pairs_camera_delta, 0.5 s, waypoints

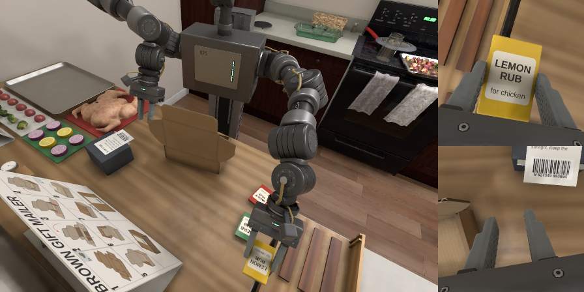R -267 -101 777, -22 89 39, -92 -32 22, 30. L 98 263 504, -29 93 22, -90 -35 27, 55. Base. Camera 642, 6 -70 -71

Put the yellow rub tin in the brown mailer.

R: position x=+1 y=+0 z=-1 rotation rx=+0.1 ry=+0.0 rz=+0.1 | L: position x=+0 y=+0 z=+0 rotation rx=+0.0 ry=+0.0 rz=+0.1 grip=-10 | base forward=-46 left=-1 turn_left=+0.8
